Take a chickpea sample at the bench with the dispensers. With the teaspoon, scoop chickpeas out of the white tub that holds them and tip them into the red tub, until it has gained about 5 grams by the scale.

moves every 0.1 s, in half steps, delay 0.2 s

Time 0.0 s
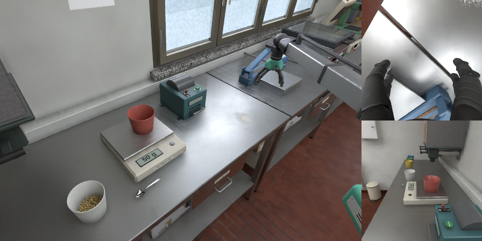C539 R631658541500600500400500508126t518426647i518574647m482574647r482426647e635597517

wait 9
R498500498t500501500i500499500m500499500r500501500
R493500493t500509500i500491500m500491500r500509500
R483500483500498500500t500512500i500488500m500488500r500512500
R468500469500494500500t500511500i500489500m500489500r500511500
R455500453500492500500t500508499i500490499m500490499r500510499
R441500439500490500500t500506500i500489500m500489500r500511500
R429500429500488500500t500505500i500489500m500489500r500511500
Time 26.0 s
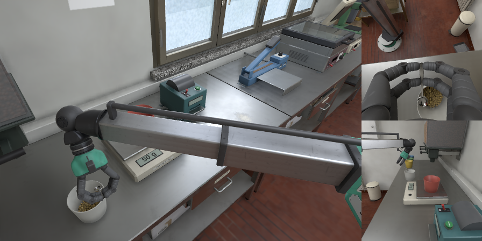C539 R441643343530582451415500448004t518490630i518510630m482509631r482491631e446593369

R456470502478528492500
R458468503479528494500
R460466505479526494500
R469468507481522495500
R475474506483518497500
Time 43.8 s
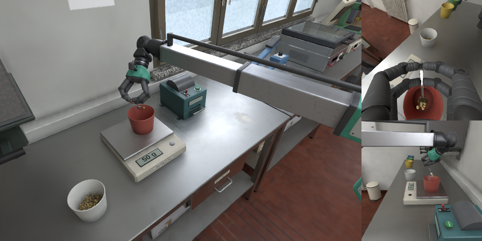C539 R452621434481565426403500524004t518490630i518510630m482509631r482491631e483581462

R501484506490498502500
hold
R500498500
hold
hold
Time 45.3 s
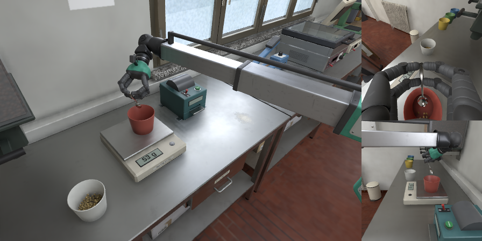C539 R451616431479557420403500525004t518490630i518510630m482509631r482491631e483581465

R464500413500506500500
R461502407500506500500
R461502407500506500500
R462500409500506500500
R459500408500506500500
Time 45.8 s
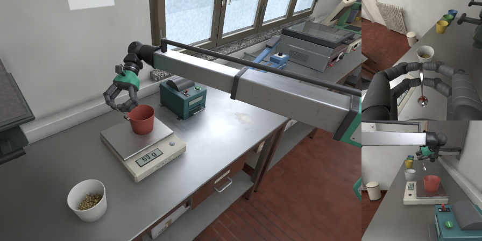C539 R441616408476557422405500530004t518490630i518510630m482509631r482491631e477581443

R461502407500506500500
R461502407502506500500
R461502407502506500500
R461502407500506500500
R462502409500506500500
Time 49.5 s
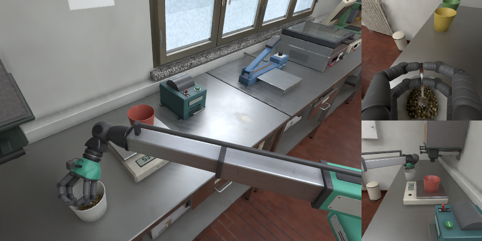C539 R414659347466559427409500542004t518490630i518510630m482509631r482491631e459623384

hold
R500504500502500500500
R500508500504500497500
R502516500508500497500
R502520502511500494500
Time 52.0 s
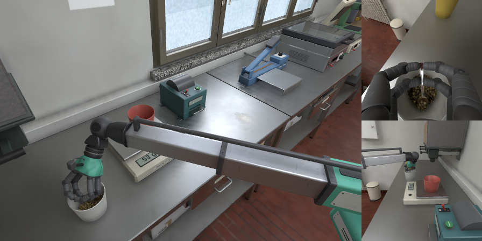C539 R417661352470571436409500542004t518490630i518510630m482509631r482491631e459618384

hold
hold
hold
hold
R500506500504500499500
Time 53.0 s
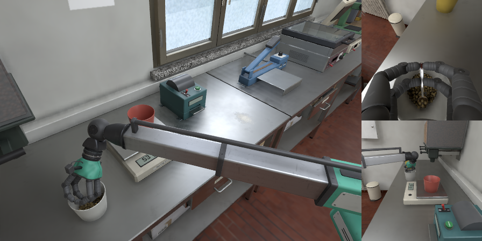C539 R417664351473576441409500542004t518490630i518510630m482509631r482491631e458617381

R500506498506500497500
hold
R500500500
hold
hold
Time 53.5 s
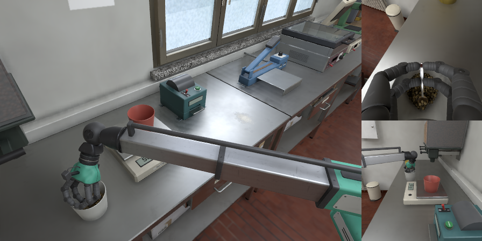C539 R416666350475580446409500542004t518490630i518510630m482509631r482491631e456617377

hold
hold
hold
hold
R500496500
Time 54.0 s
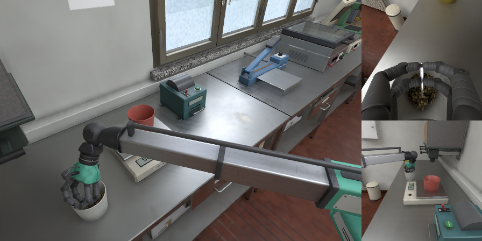C539 R416666350475580446409500542004t518490630i518510630m482509631r482491631e456617377

R500484500e500484500
R500468500e500470500
R502462500e500464500
R500472500e500472500
R500488500e500488500
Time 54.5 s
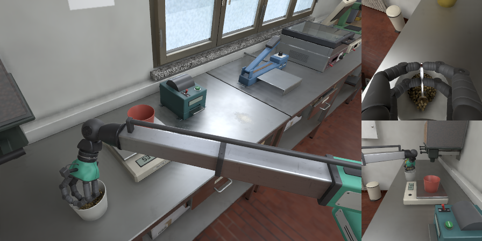C539 R416661350475580446409500542004t518490630i518510630m482509631r482491631e456611377

hold
hold
hold
hold
hold
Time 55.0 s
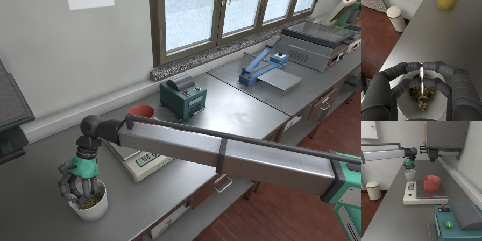C539 R416659350475580446409500542004t518490630i518510630m482509631r482491631e456610377

hold
R500506500504500499500
R498512498510500496500
R497520492517500493500
R496524489521500490500
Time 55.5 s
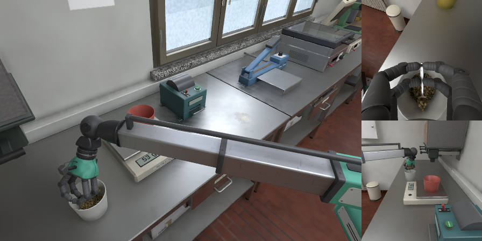C539 R416660350475582448409500542004t518490630i518510630m482509631r482491631e456610377

R496520490519500491500
R497514494513500494500
hold
hold
hold
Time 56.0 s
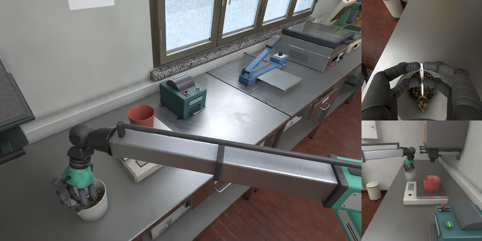C539 R416665349481590460409500542004t518490630i518510630m482509631r482491631e452610368

R500496500
R500482500e500482500
R500468500e500468500
R500462500e498462500
R500470500e498470500
hold
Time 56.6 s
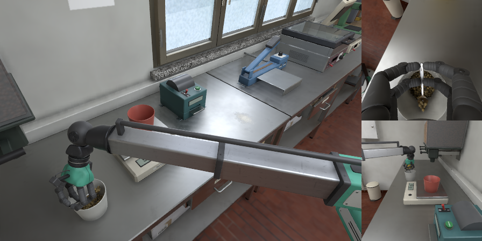C539 R416662349481590460409500542004t518490630i518510630m482509631r482491631e451606368

hold
hold
R500504500504500497500
R500506500510500496500
R497512496515500493500
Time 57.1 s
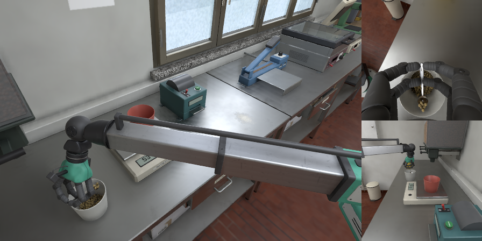C539 R416658349481590460409500542004t518490630i518510630m482509631r482491631e451603368

R497516494521500490500
R494520491525500490500
R496518489527500489500
R496514487526500487500
R493508485526500487500
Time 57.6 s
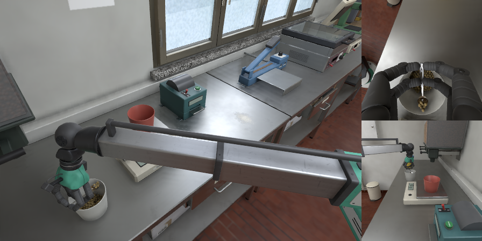C539 R415662348489597477409500542004t518490630i518510630m482509631r482491631e446603356

R491506483526500487500
R493504481526500487500
R491502483525500490500
R493498485523500490500
R496496490517500493500
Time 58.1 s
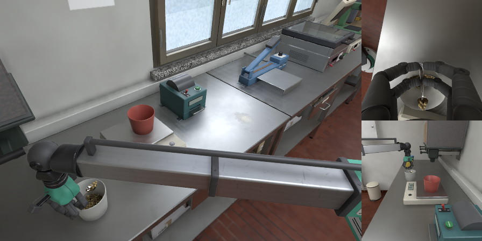C539 R414664345500600499409500542004t518490630i518510630m482509631r482491631e439602342

R497496494511500494500
R500498498506500497500
hold
hold
hold
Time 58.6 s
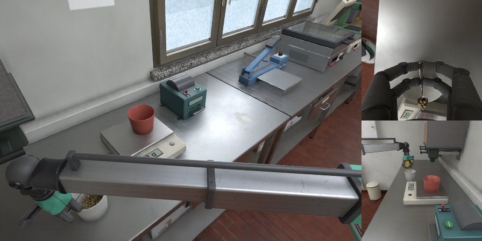C539 R413663342506599513409500542004t518490630i518510630m482509631r482491631e434602333

R498500500
hold
hold
hold
R502498500
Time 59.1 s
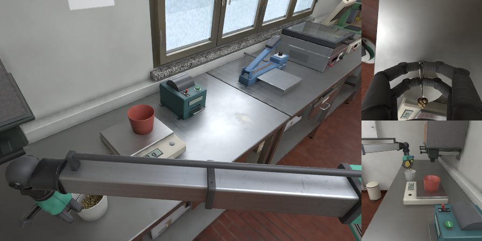C539 R413663343506599513409500542004t518490630i518510630m482509631r482491631e434602333

R500490500e502490500
R500476500e500476500
R500460500e500464500
R500448500e500456498
R500440500e499456496
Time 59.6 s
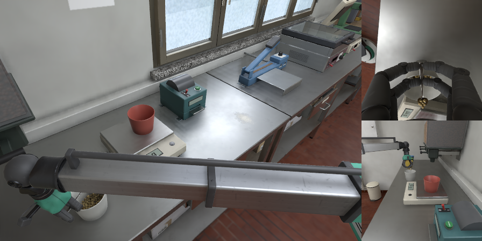C539 R413661343506599513409500542004t518490630i518510630m482509631r482491631e434600333

R500444500e500456498
R500444500e500456500
R500446500e500456500
R500454500e502456502
R500470500e503470504
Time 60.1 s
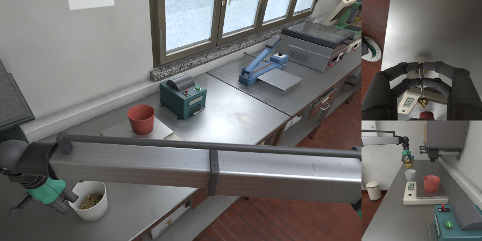C539 R413648343506599514409500542004t518490630i518510630m482509631r482491631e434588333

hold
hold
R500502500
hold
hold
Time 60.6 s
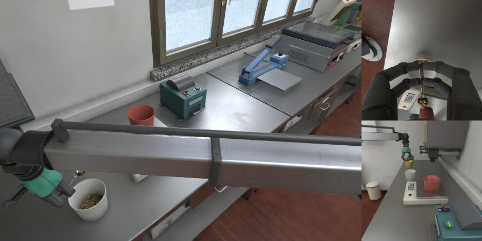C539 R413642343506599513409500542004t518490630i518510630m482509631r482491631e434581333

R500500498498500500500
R499500496496500503500
R497502494492500503500
R495502493489500506500
R494502491487500506500
R496500490485500507500
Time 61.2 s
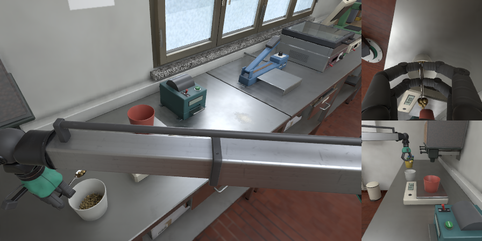C539 R412642342504599510409500542004t518490630i518510630m482509631r482491631e435581334

R496500490485500507500
R496500490487500506500
R496500490487500506500
R497498492487500506500
R497498494487500506500
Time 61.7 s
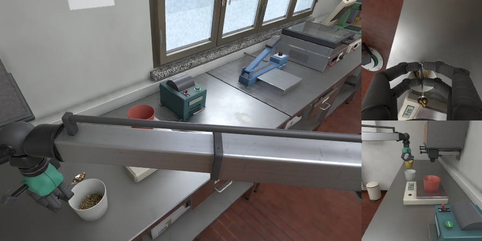C539 R411643338498600496409500542004t518490630i518510630m482509631r482491631e437581339

R497496494487500504500
R497496494490500504500
R497498496494500503500
hold
R500500500
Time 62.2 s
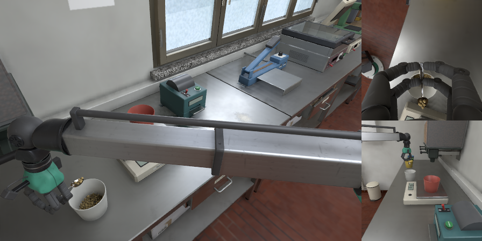C539 R410642337493599485409500542004t518490630i518510630m482509631r482491631e439581343

hold
hold
R500500500498500500500
hold
R500498502494500503500
R502496502492500503500
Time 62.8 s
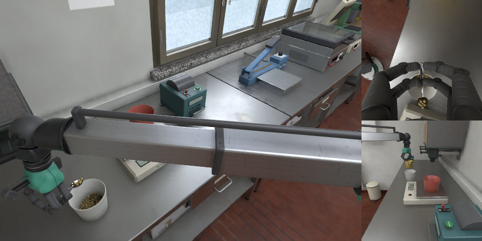C539 R410642336492598483409500542004t518490630i518510630m482509631r482491631e439581344

R503496504490500504500
R501496504491500506500
R501494504491500506500
R503494504490500504500
hold
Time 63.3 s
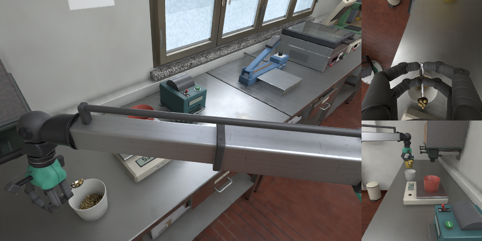C539 R410641337489597477409500542004t518490630i518510630m482509631r482491631e441581348

R500498502496500501500
hold
hold
hold
hold
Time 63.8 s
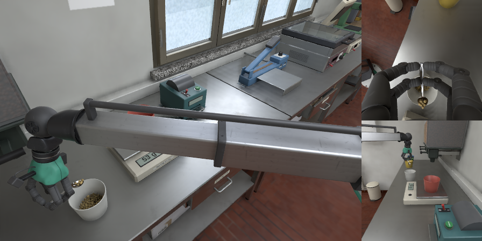C539 R410640337487595472409500542004t518490630i518510630m482509631r482491631e443581351

hold
R500500500498500502500
R500498500
R502496502496500503500
R503494504492500503500
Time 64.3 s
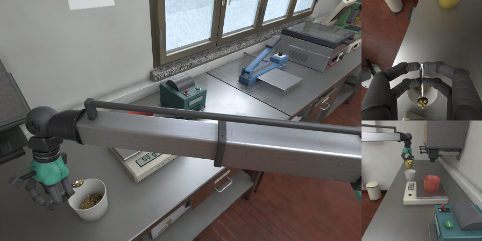C539 R410640337486595471409500542004t518490630i518510630m482509631r482491631e443581351

R501494504492500503500
R501496504492500503500
R502496502494500501500
R503496504496500501500
hold
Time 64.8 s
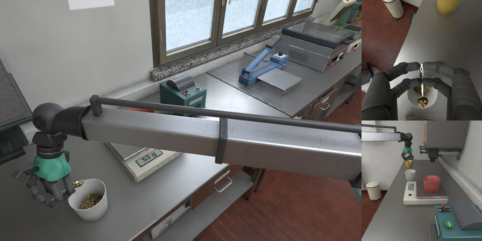C539 R410638338484592466409500542004t518490630i518510630m482509631r482491631e445581354

R500500500
hold
hold
R500500500498500500500
R500498502496500503500
R501494504494500503500
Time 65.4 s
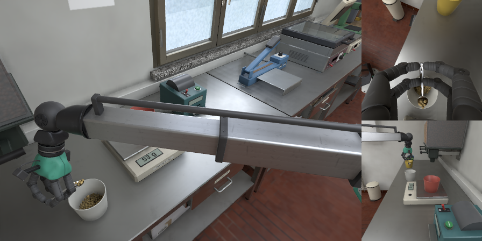C539 R411638338483592464409500542004t518490630i518510630m482509631r482491631e445581356

R503492504492500503500
R503494504492500503500
R500496502
hold
R500498500
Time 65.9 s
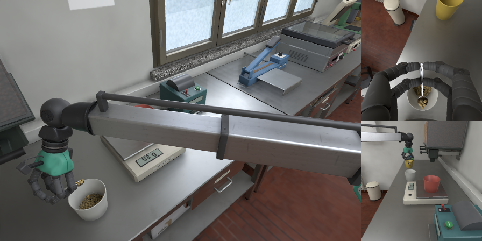C539 R411636339481589459409500542004t518490630i518510630m482509631r482491631e447581359

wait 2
R500498502498500500500
R502496502496500503500
R503494504492500503500
R503492504492500503500t500505497i500489493r500512491
R501492506494500503500
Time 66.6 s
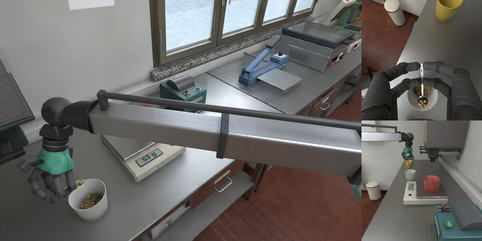C539 R411636339480589458409500542004t518490630i518510630m482509631r482491631e448581360

R500492502494500503500
hold
hold
R500502500
hold
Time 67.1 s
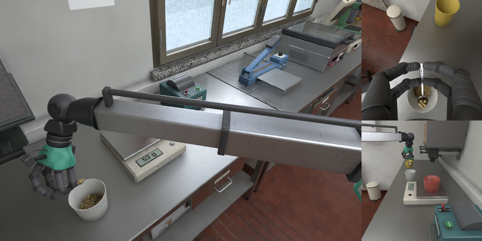C539 R411634340478586453409500542004t518490630i518510630m482509631r482491631e449581363

hold
hold
R500496502498500500500
R501494504496500501500
R503492504494500503500
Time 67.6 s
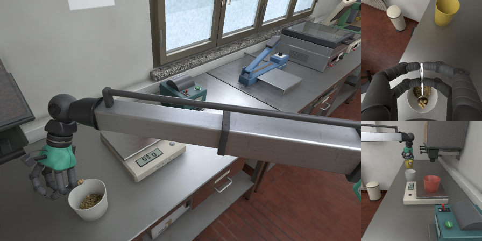C539 R411634340478585453409500542004t518490630i518510630m482509631r482491631e449581363

R503492504494500503500
hold
R500500502498500500500
R500500500
hold
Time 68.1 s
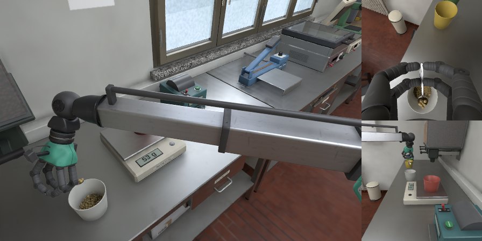C539 R412632340476583449409500542004t518490630i518510630m482509631r482491631e451581366

hold
R500496502498500500500
R500494502496500503500
R503492504496500503500
R503494504496500503500
R500496502
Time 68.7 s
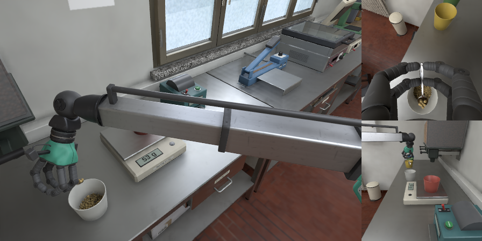C539 R412632340476582448409500542004t518490630i518510630m482509631r482491631e451581367

R500500500498500500500
hold
hold
hold
R500496502498500500500
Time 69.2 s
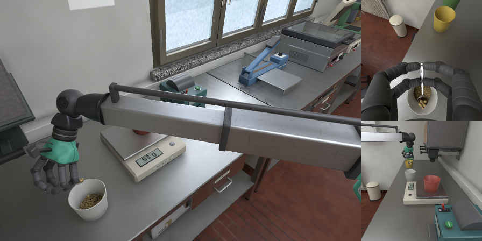C539 R412631341475580446409500542004t518490630i518510630m482509631r482491631e452581368

R501494504496500503500
R501492504494500503500
R502492502
R502496502498500500500
hold
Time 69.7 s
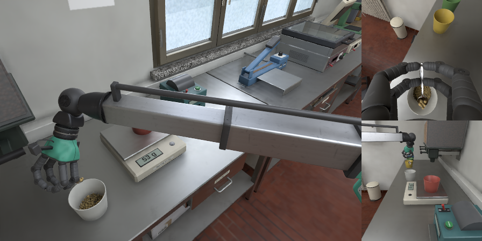C539 R412629341474578444409500542004t518490630i518510630m482509631r482491631e453581370

hold
hold
R500498502496500501500
R500494502494500503500
R501492504494500503500
R503492504496500503500
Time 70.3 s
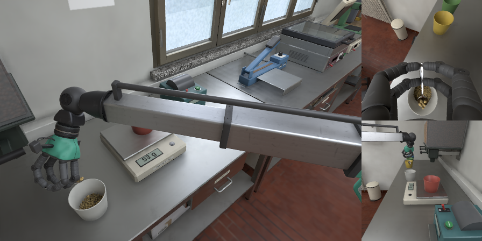C539 R412629342473577442409500542004t518490630i518510630m482509631r482491631e453581371

R503496504498500500500
R500498502
hold
hold
R500496502498500502500
